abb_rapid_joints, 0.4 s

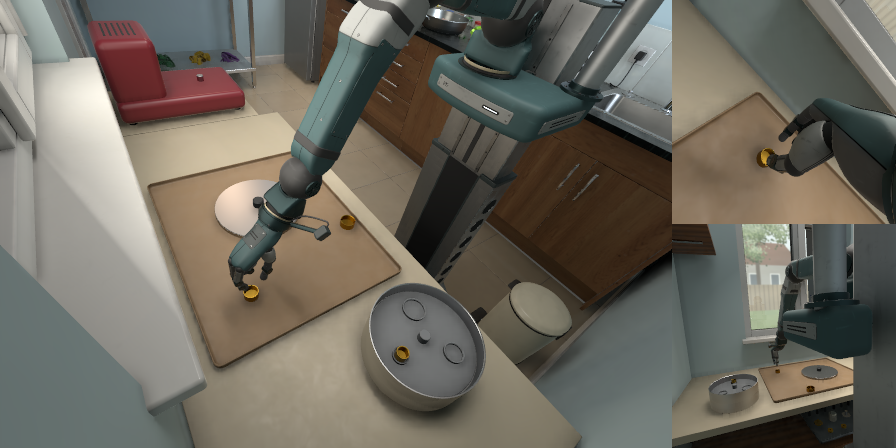R joints -7 72 81 -9 0, 699 88 76, 0 0 -100, 99 11 0, 15, tips 15 26 124, 15 68 126, 7 43 74. Torso joints 827. Base. Camera 815 434 626, -46 -53 -71, -83 54 14
MoveAbsJ [-6.5,71.7,80.7,-9.3,0.5], vmax, fine, tool0;
g_MoveTo 14.9;
Set_thumb [15.3,25.7,124.3];
Set_index [15.4,68.0,125.5];
Set_middle [6.6,43.2,74.1];
Set_torso [827.4];
Set_base [0.0,0.0,0.0];

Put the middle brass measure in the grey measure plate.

MoveAbsJ [-5.5,73.2,78.8,-9.0,0.2], vmax, fine, tool0;
g_MoveTo 14.7;
Set_thumb [15.5,26.3,124.2];
Set_index [15.3,67.6,125.5];
Set_middle [6.6,43.3,74.2];
